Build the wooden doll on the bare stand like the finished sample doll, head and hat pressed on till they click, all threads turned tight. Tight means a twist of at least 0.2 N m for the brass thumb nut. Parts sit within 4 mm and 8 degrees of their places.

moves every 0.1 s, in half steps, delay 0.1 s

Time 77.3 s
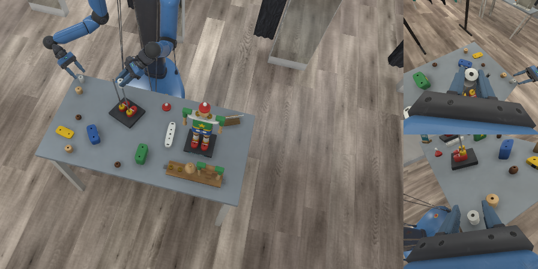C564 R343892535565556448437500422051e371849609 L417827477429556458449500586029e471846561

L500496500
L500494500
hold
L500502500
L500504500
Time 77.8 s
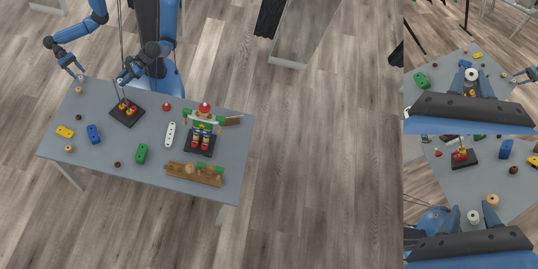C564 R343892535565556448437500422051e371849610 L417826477429556458449500586029e471846561

L500506500
L500506500
L500504500
hold
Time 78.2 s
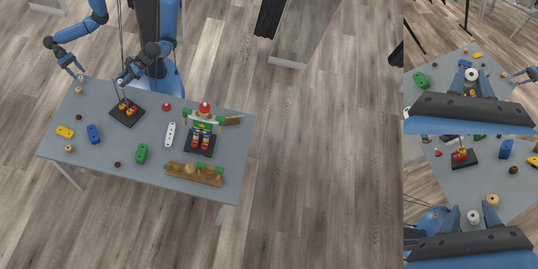C564 R343892535565556448437500422051e371849610 L417827477429556458449500586029e471846562

hold
L500518500
L500536500
L501552502
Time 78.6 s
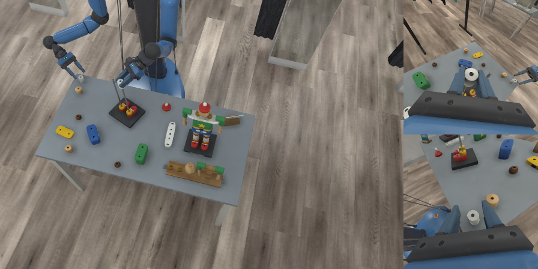C564 R343892535565556448437500422051e371849609 L417830477429556458449500586029e472846564

L501564502
L500580500
L500592500
L501598502
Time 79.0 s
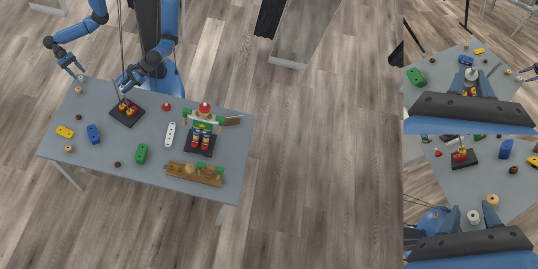C564 R343892535565556448437500422051e371849610 L417846477429556458449500586029e474848573

L501600502
L501600502
L501596502
L500588500
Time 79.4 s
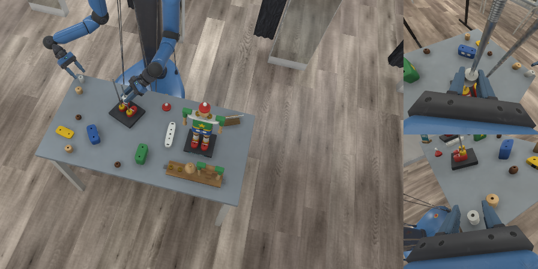C564 R343892535565556448437500422051e371849610 L417868477429556458449500586029e475849580

L500578500
L501564502
L501548502
L503532501
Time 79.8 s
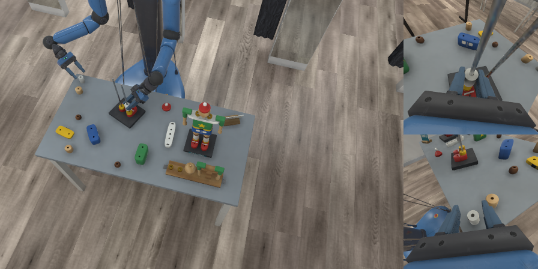C564 R343892535565556448437500422051e371849610 L417884477429556458449500586029e475849580

L501520502
L500510500
L500502500502500499500
hold
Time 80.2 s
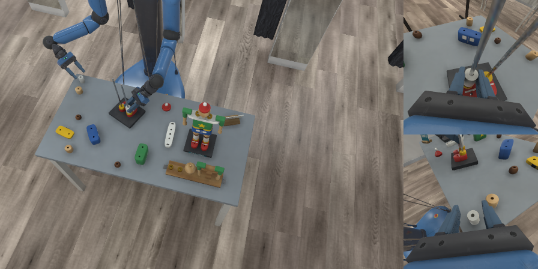C564 R343892535565556448437500422051e371849610 L417888477429556458449500586029e475849580

hold
R498516501
R498534501
R498538501
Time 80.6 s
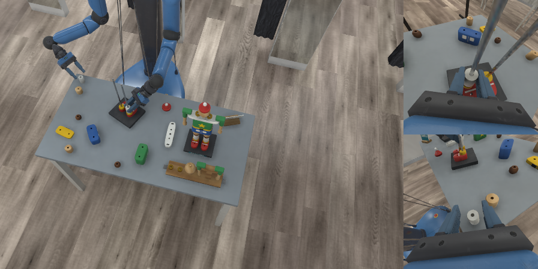C564 R343895535565556448437501422051e370849609 L417888477429557458449500586029e475849580

R500534500
R500526500499500503500
R500518500
hold
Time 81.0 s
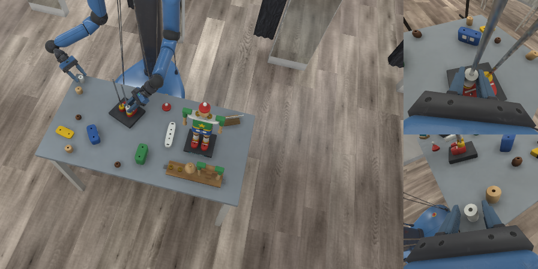C564 R343902535564556448437500422051e370849609 L417888477429557458449500586029e475849580

hold
R498500501500500500460
R500500500500500500460
R500500500500500500460
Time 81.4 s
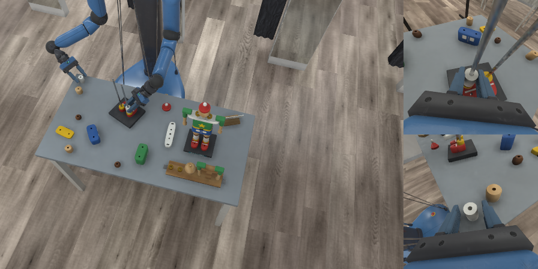C564 R343902535564556448437500422051e369849608 L417888477429557458449500586029e475849580

hold
R500498500500500500460
R500498500500500500470
hold
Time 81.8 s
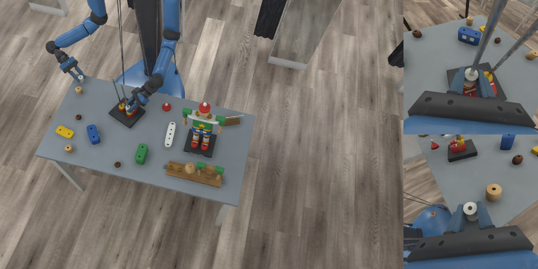C564 R343902535564556448437500422030e369849608 L417888477429557458449500586029e475849580

hold
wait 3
R500484500 L500500500500500500510
R502468499
R512450492
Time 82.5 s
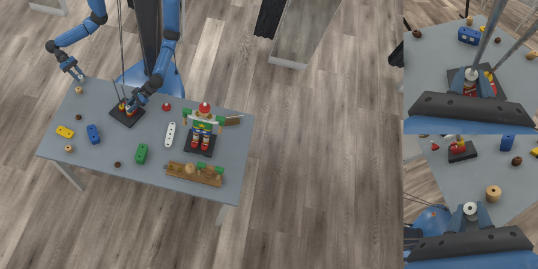C564 R343900535564556448437500422030e370849609 L417888477429557458449500586029e475849580

R524438482 L501498502
R542428468499500498500
R556420460
R564414453
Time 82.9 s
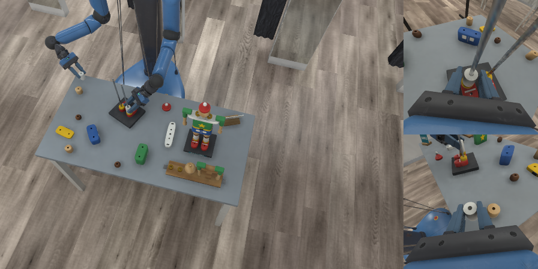C564 R350886530564556448437500422030e373849611 L417888477429557458449500586039e475849580

R567412450 L503498501
R567410450 L510494506
R565412451 L519486511
R561420455 L531480518
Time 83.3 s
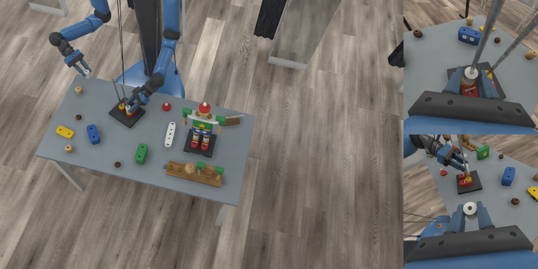C564 R364866519564556448437500422030e374849613 L419887478429557458449500586039e476849581

R552432461 L538474524500500500515
R541446469 L539470526
R529460477 L534466524
R516480488 L519460522
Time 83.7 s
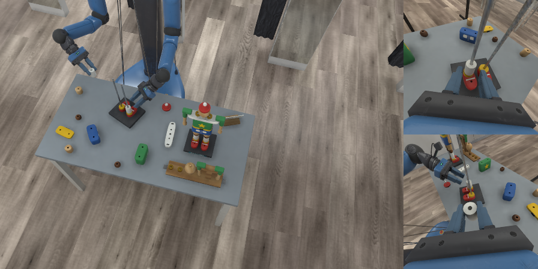C564 R376852511564556448437500422030e371849608 L427880484429557458449500586052e477849588

L505452520
L499442521
L498436523
L499444521
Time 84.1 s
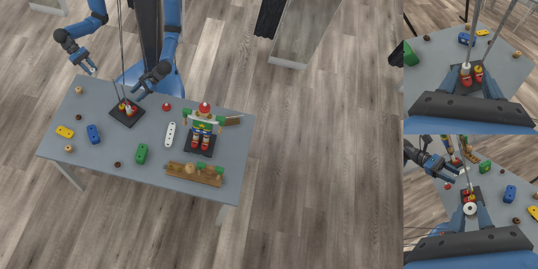C564 R376851510565556448437500422030e371849608 L428868489429557458449500586054e477848592

L501456515
L501474506
hold
hold
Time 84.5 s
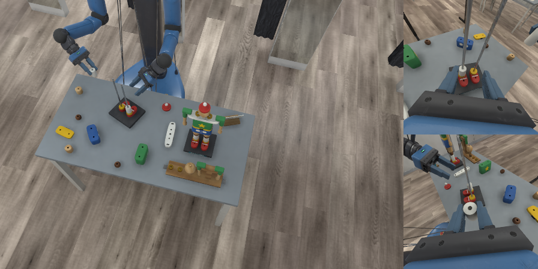C564 R376851511565556448437500422030e371849608 L428862491429557458449500586054e477848593

hold
hold
R500508500e500510500 L500508500e501510502
R500524500e500526500 L500526500e501526502
R500540500e500538500 L498542501e500538504
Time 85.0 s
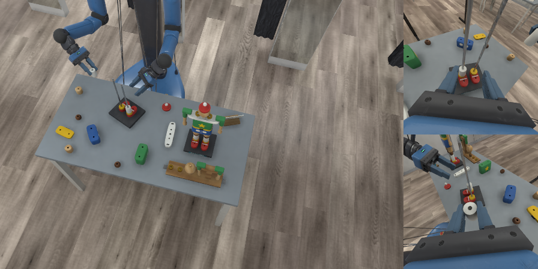C564 R376852510564556448437500422030e371849608 L428863491429557458449500586054e477849592

R500548500e501542502 L498548501e500540504
R500548500e501542502 L500548500e500540504
R500544500e501540502 L500542500e501540502
R500538500e500540500 L500538500e501540502
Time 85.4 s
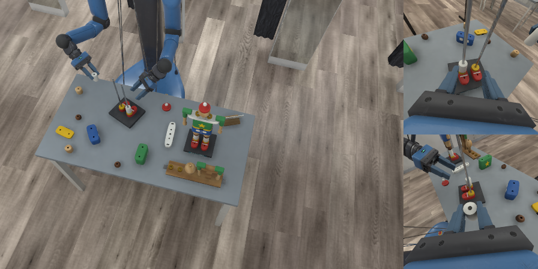C564 R376864510565556448437500422030e371860608 L428874491429557458449500586054e477860593

R500532500e499540498 L500532500e500540500
R500520500e497534495 L500520500e499534498
hold
hold
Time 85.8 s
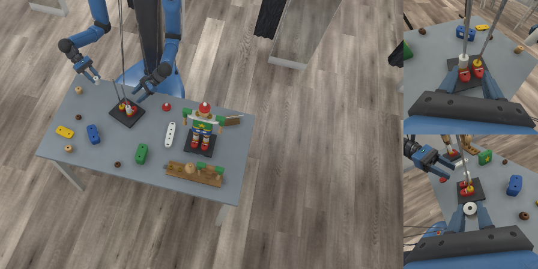C564 R376870510565556448437500422030e370867608 L428880491429557458449500586054e477867593

hold
hold
hold
R506482495
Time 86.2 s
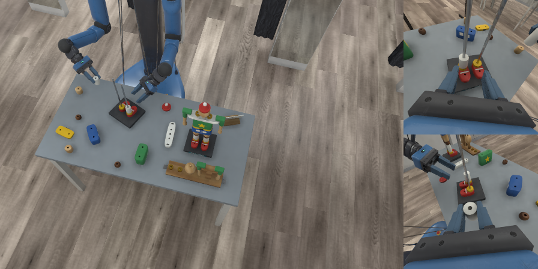C564 R376869510565556448437500422030e371867608 L428880491429557458449500586054e477866593

R515464486
R524448480
R531434476
R537418471
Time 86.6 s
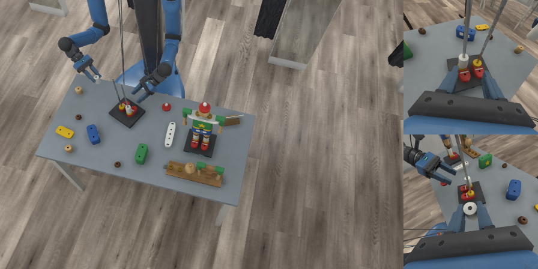C564 R380860507564556448437500422030e368866601 L428880491429557458449500586054e477866593

R542408467
R545404465
R547404464
R551406462
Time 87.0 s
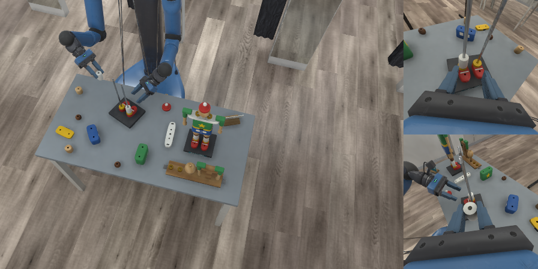C564 R388843501564556448437500422030e366864588 L428880491429557458449500586054e477866593

R552410461500502500500
R552422461
R551438464
R546456467
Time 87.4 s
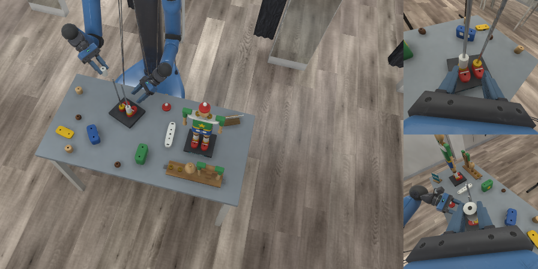C564 R401822491564556447437500423030e368854565 L428880491429557458449500586054e477866593

R536470474
R526492481
R518510487
R508522494
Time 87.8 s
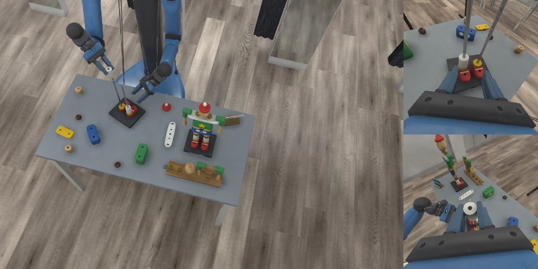C564 R408818486564556447437500423030e371852560 L428880491429557458449500586054e477866593

R502524499
R499516503
hold
R500500500
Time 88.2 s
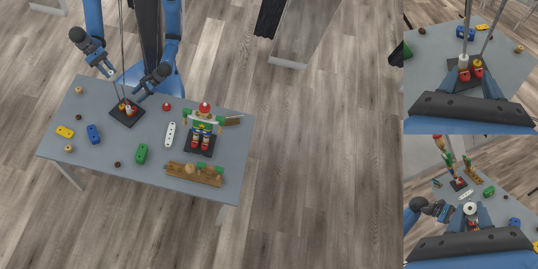C564 R409822485564556447436500423030e371854563 L428880491429557458449500586054e477866593

hold
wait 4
R500502500
R500506500
R501510502
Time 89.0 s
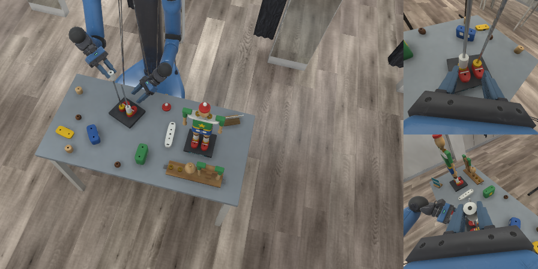C564 R409822485564556447437500423030e371854563 L428880491429557458449500586054e477866593

R501510502
R500510500
R500510500
R498510501
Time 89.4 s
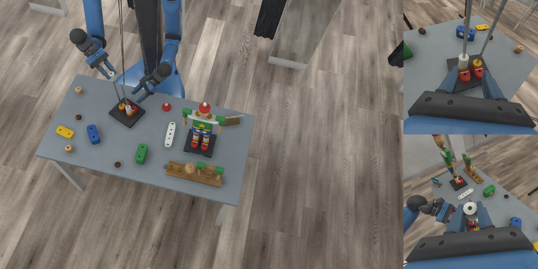C564 R409825485564556447437500423030e371855565 L428880491429557458449500586054e477866593

R498510501
R500510500
R500508500
R500506500
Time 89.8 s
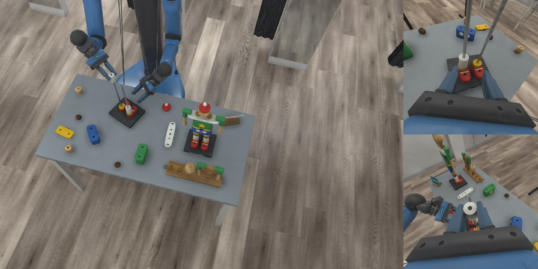C564 R409827485564556447437500423030e371856567 L428880491429557458449500586054e477866593

hold
hold
hold
R501516502
R501536502
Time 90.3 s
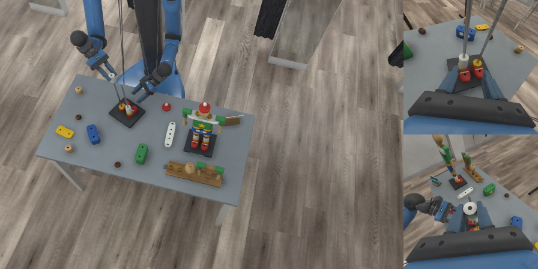C564 R409828485564556447436500423030e371857568 L428880491429557458449500586054e477866593

R500552500
R500564500
R500580500
R499590503
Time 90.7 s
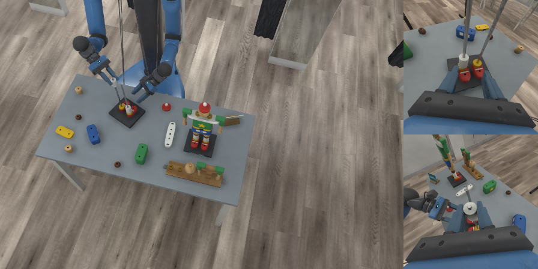C564 R409841485564556447437500423030e371861578 L428880491429557458449500586054e477866593

R499598503
R500600500
R500600500
R501598502
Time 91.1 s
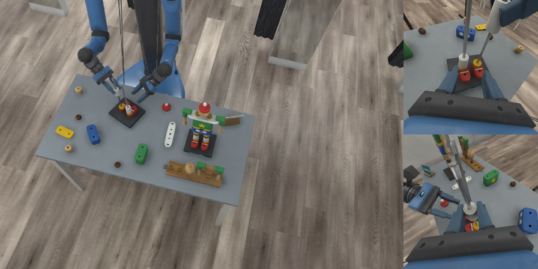C564 R409860485564556447437500423030e371864587 L428880491429557458449500586054e477866593

R499588503
R498576501
R500562500
R501548502
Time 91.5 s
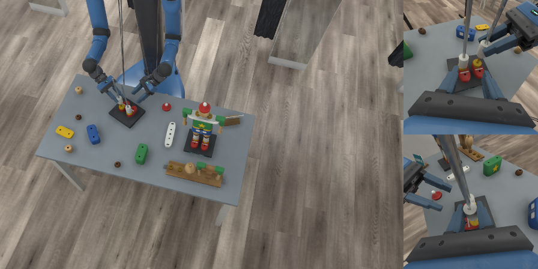C564 R409881485564556447437500423030e371865595 L428880491429557458449500586054e477866593

R501534502
R501522502
hold
hold
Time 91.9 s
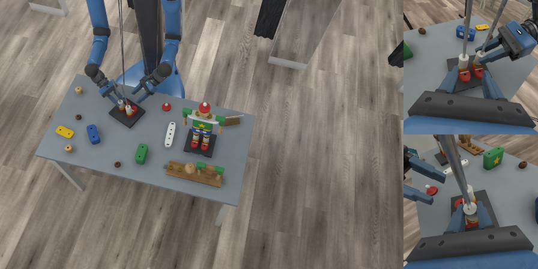C564 R409888485564556447436500423030e372866596 L428880491429557458449500586054e477866593

hold
R500498500500498500510
hold
hold
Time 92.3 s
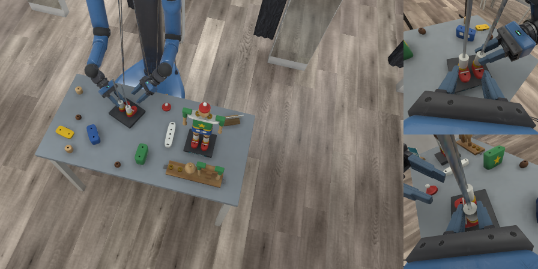C564 R409888485564556448437500422030e371865595 L428880491429557458449500586054e477866593

hold
hold
hold
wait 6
R494496505
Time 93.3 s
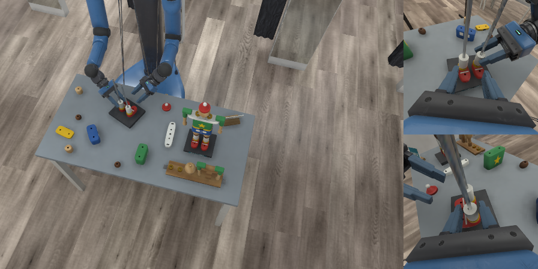C564 R409888485564556448437500422040e371865595 L428880491429557458449500586054e477866593

R485490514
R475482521502500499500 L493498508
R467474527 L479498521
R458474529500502500515 L461500534
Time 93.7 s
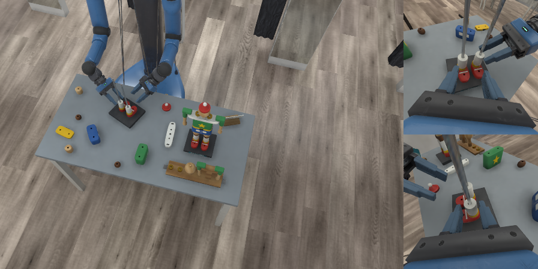C564 R405885489564556448437500422040e371866597 L427880492429557458449500586054e477866593

R450476526500506500500 L446500544499502498500
R437482513500510500500 L430502547
R421492498500518500500 L416504547500502500500
R403498487500524500500 L407506538499502503500
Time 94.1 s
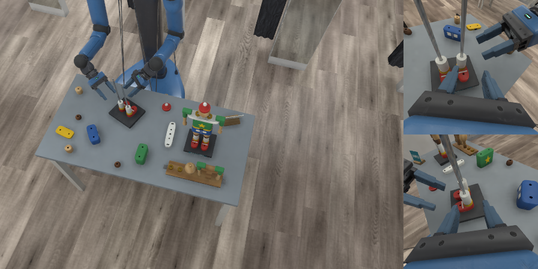C564 R390880493560556443431500428055e370866602 L411880503429557458450500586054e482865599

R388502479500528500500 L407510523
R378502477501530502500 L403514502499500503500
R375500480501530502500 L397518481
R376498482500530500500 L398520463499498503500
